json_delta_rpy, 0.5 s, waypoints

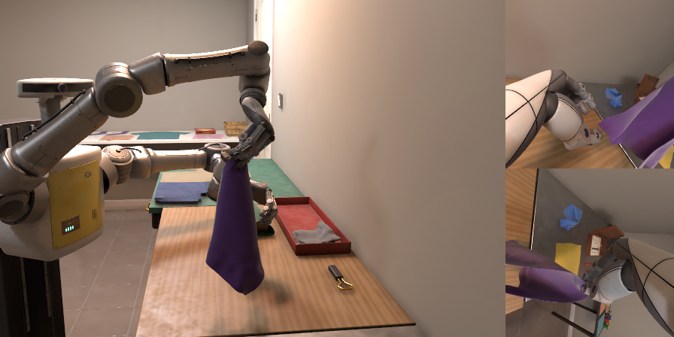R 646 -81 372, -42 -58 -70, 89 -43 -18, 0, tips 18 49 133, 26 57 137, 3 48 134, -12 51 131. L 634 66 192, 13 -89 -44, -99 -14 -1, 35, tips 14 -25 134, 25 -76 135, 6 -76 135, -11 -76 131. Base. Camera 997 -1060 571, -30 93 -21, 95 31 1

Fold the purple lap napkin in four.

{"right": {"position": {"x": 0.0, "y": -0.1, "z": 0.0}, "thumb": {"thumb_x": 3.0, "thumb_y": 26.0, "thumb_z": -13.0}, "index": {"index_x": -6.6, "index_y": -22.3, "index_z": -10.0}, "middle": {"middle_x": 2.0, "middle_y": -6.7, "middle_z": -3.9}, "ring": {"ring_x": 0.1, "ring_y": 1.0, "ring_z": 0.4}}, "left": {"grip": 0.33, "thumb": {"thumb_x": 0.2, "thumb_y": -0.1, "thumb_z": 0.0}, "index": {"index_x": 0.0, "index_y": 0.2, "index_z": 0.0}, "middle": {"middle_x": -0.1, "middle_y": 0.0, "middle_z": -0.4}, "ring": {"ring_x": 0.1, "ring_y": 0.0, "ring_z": -0.3}}, "base": {"forward": -0.1, "left": -0.1, "turn_left": 0.0}}
